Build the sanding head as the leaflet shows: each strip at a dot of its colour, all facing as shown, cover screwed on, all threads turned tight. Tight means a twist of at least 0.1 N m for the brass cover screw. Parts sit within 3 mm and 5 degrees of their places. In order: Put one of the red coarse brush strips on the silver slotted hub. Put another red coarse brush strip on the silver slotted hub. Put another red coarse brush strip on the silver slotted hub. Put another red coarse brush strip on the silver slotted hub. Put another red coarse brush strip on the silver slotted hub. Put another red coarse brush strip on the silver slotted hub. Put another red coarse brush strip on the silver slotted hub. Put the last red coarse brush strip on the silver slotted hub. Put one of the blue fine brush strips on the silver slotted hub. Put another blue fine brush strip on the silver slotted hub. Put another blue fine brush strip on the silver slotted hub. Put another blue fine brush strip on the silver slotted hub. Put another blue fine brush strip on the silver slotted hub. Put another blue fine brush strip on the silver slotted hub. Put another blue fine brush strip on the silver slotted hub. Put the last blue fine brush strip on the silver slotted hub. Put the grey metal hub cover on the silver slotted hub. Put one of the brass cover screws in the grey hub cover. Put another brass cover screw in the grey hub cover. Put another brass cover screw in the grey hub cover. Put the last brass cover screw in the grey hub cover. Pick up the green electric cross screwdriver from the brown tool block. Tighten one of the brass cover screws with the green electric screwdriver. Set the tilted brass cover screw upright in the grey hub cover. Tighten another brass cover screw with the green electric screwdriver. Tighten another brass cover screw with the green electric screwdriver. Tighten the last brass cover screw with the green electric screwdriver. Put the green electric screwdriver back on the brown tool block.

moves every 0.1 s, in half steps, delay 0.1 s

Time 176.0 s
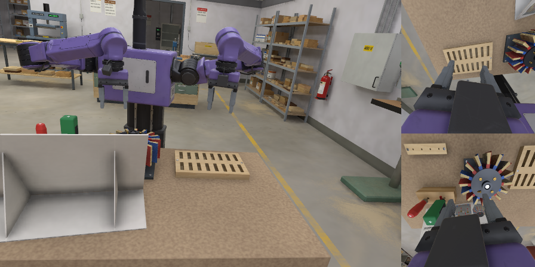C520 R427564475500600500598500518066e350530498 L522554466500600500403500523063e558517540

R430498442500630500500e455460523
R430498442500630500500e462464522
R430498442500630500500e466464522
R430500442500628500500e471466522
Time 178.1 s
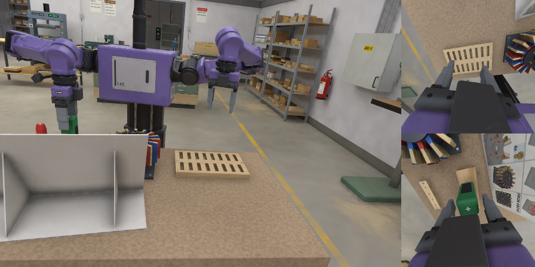C520 R400577451500600500510500400066e335522505 L522554466500600500403500523063e558517540

R500546500
R500532500
hold
hold
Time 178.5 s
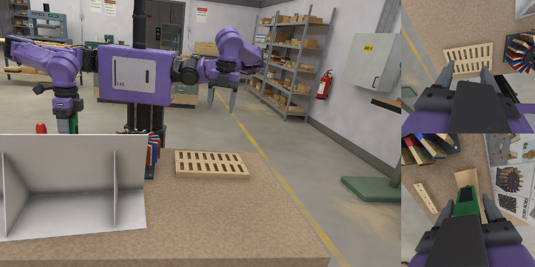C520 R400585451500600500510500400066e335526504 L522554466500600500403500523063e558517540

hold
hold
R498500501500500500460
R498500501500500500460
R500500500500500500460
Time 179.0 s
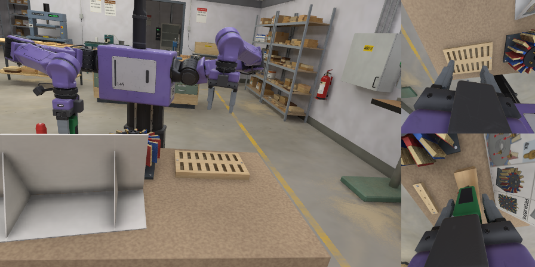C520 R400585451500600500510500400049e335526504 L522554466500600500403500523063e558517540

R500500500500500500490
R500488500500500500490
R500466500500500500490e501490502
R501424502e504468505
R503376503e509446509
